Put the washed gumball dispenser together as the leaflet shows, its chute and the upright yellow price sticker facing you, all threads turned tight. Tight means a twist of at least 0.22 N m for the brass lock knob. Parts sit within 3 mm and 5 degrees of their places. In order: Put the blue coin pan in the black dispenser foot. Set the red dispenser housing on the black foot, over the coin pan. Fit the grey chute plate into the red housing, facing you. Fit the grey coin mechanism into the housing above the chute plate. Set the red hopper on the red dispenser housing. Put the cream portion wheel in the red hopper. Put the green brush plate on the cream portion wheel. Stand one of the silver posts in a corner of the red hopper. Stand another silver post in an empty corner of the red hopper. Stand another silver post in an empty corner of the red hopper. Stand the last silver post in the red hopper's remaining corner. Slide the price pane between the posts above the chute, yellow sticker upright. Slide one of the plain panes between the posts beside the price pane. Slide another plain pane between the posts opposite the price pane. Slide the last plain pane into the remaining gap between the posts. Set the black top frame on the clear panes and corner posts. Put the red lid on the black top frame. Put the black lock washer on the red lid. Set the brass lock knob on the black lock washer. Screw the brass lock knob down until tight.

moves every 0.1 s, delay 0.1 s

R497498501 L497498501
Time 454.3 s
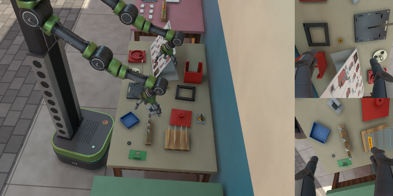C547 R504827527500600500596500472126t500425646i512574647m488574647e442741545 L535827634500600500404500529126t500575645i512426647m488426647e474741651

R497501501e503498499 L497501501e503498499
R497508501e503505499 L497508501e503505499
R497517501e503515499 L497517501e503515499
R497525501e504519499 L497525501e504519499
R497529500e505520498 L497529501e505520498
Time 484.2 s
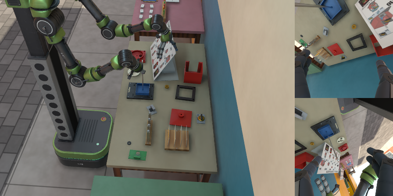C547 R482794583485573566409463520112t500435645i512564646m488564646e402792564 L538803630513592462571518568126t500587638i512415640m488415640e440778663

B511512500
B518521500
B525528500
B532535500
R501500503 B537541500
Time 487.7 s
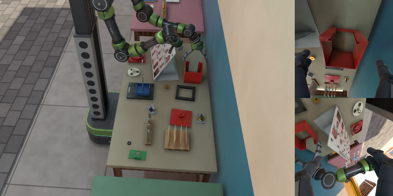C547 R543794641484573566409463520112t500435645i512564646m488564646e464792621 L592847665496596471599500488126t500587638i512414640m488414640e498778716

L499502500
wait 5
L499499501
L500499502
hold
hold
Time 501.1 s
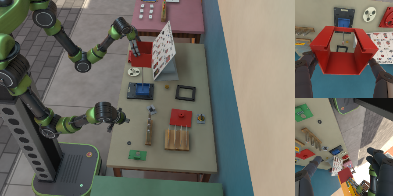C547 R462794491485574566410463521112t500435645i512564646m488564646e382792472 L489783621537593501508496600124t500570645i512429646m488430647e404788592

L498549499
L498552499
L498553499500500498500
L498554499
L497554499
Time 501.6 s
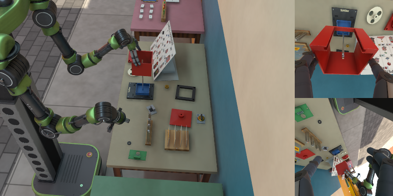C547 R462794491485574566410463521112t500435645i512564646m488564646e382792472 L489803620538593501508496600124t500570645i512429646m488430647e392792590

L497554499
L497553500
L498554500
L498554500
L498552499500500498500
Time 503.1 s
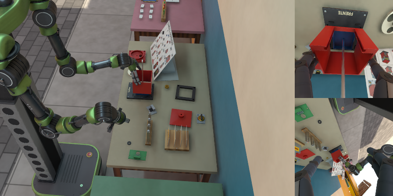C547 R462794491485574566410463521112t500435645i512564646m488564646e382792472 L489844620539592501508496600124t500570645i512429646m488430647e380794588

hold
L499497499
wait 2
L498498499
L498500500
L498502500
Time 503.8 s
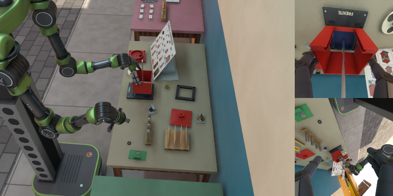C547 R462794491485574566410463521112t500435645i512564646m488564646e382792472 L489844620539592501508496600124t500570645i512429646m488430647e380794588

L498503500500499500500
L499504500
L499504499
L499504499
L498504499
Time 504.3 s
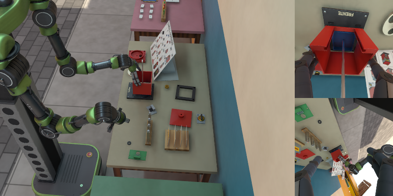C547 R462794491485574566410463521112t500435645i512564646m488564646e382792472 L489846620539592501507496600124t500570645i512429646m488430647e380794588

L498504500
L498504500
L498504500
L499504499
L499504499
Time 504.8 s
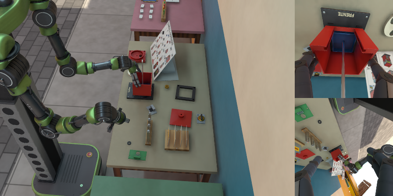C547 R462794491485574566410463521112t500435645i512564646m488564646e382792472 L489849620539592501507496600124t500570645i512429646m488430647e380794588

L499504499
L499504500t500460504i500537505m500530505
L498504500
L498503500
hold
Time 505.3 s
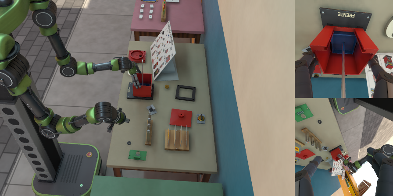C547 R462794491485574566410463521112t500435645i512564646m488564646e382792472 L489852620539592501507496600124t500570645i512429646m488430647e381794588

hold
L499498499500500499500
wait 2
L499500500500500500500t500470504i500528505m500522504
Lt500490503i500509503m500507502
Lt500501500i500499500m500499500
Lt500502500i500498500m500498500
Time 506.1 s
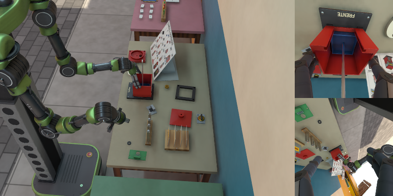C547 R462794491485574566410463521112t500435645i512564646m488564646e382792472 L489853620539592501507496600126t500572645i512428646m488429647e381794588

Lt500503501i500497500m500497500
Lt500503500i500497499m500496499
Lt500509496i500492496m500492496
Lt500507496i500494497
hold
hold
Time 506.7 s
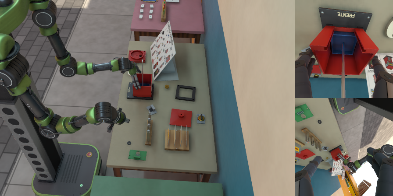C547 R462794490485574566410463521112t500435645i512564646m488564646e382792472 L489853620539592501507496600126t500581642i512420643m488421644e381794588

L498498499
L495493500
L491487500
L486479500
L482476500
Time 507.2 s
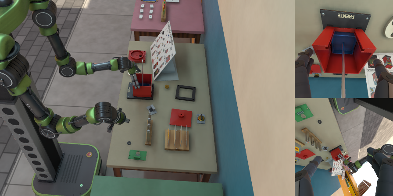C547 R462794490485574566410463521112t500435645i512564646m488564646e382792472 L487850620539592501507496600126t500582641i512419643m488419642e380794588

L485480500
L490486500
hold
hold
hold
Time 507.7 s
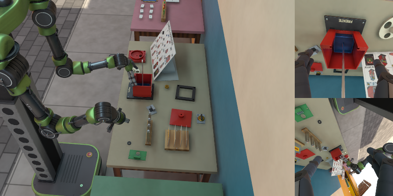C547 R462794490485573566410463521112t500435645i512564646m488564646e382792472 L483844620539592501507496600126t500582641i512419643m488419642e375794587

hold
hold
L495494500497499497500t500496503i500505503m500504503
L491488499493498493500t500488504i500513504m500512504
L488482497487495488500t500487504m500513504
L486479494481493484500t500489502i500510502m500511502
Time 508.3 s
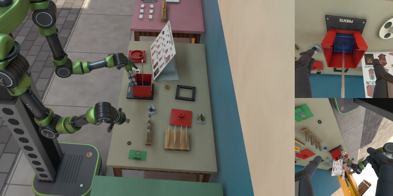C547 R462794490485573566410463521112t500435645i512564646m488564646e382792472 L482843620541591499506498600126t500578644i512424645m488423645e373795587

L488478489476491481500t500487500i500512500m500512500
L491480484473489480500t500488500i500512500m500512500
L496482480470487480500t500489500i500511500m500512500
L500484478469485481500t500489500i500511500m500512500
L505486477468484482500t500489500i500511500m500512500
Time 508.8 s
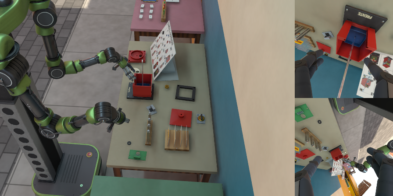C547 R462794490485573566409463521112t500435645i512564646m488564646e382792472 L479835615563575480497529596098t500558646i512443647m488443647e362794584

L508489478468484484500t500489500i500511500m500512500
L512492478467483485500t500500499i500500499m500501500
L515495478467483486500t500491500i500507500m500507500
L518498477467482488500t500497500i500503500m500504500
L520502477467481490500t500495500i500505500m500505500
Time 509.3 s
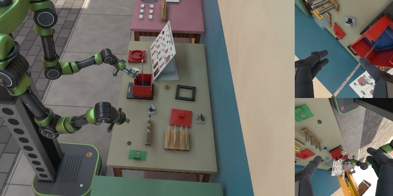C547 R462794490485574566410463521112t500435645i512564646m488564646e383792472 L483830606583547469488568572076t500547645i512454646m488455647e358794582

L521505477467481491500t500493500i500505500m500505500
L521508478467480492500t500481497i500514499m500514499
L520510479467480494500t500496500i500503500m500503500
L519512479466480495500t500505500i500498500m500497500
L518513480466480496500t500510501
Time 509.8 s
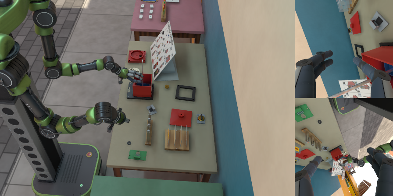C547 R462794490485574566410463521112t500435645i512564646m488564646e383792472 L492832597595523478484594532048t500531644i512465646m488467646e359794584

L516515481466480497500
L515516482467479499500
L513517482467479500500
L512517482467479501500
L512518483467479501500
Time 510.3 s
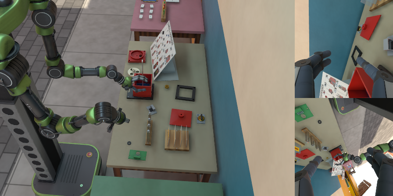C547 R462794490485574566410463521112t500435645i512564646m488564646e383792472 L500838590599514498486597483063t500541645i512460646m488461646e363794586

L511518484467479502500
L511520484467479503500
L511520484467479504500
L512522483467479505500
L513524483467479505500
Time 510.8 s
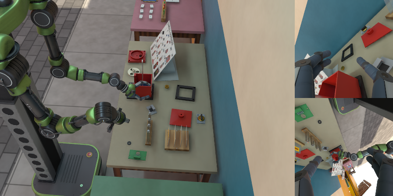C547 R462794490485574566410463521112t500435645i512564646m488564646e382792472 L504845584596520519496579439063t500541645i512460646m488461646e369795586

L513526484468478506500
L513527485468478506500
L513528486468478507500
L511528488471480507500
L509527490474482506500
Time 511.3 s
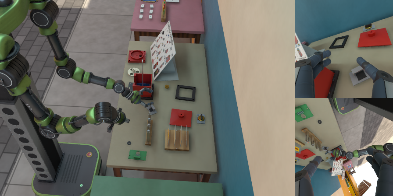C547 R462794490485574566410463521112t500435645i512564646m488564646e382792472 L510856579586539534514546412063t500541645i512460646m488461646e380794585

L506524493479486505500
L503520496483489504500
L501514498488492503500
L500509499492494502500
L500505500
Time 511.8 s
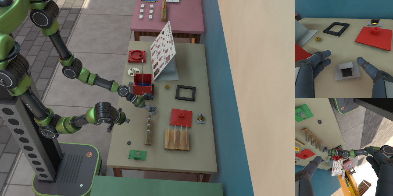C547 R462794490485573566410463521112t500435645i512564646m488564646e382792472 L512866576575555536530521407063t500541645i512460646m488461646e389793583

L500502500497498501500
hold
L499500500
hold
hold
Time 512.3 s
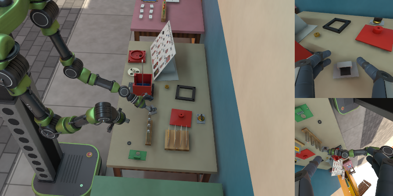C547 R462794490485573566410463521112t500435645i512564646m488564646e382792472 L512868576573558536533517407063t500541645i512460646m488461646e390792583

hold
L499502500
L499506500
L500509500
L500512500
L500515500
L499518501
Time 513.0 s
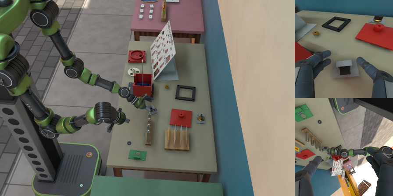C547 R462794490485573566410463521112t500435645i512564646m488564646e382792472 L513870576573558536533517407063t500541645i512460646m488461646e392792583

L499516501
L498511501501500500500
L499506500
L499503500
hold
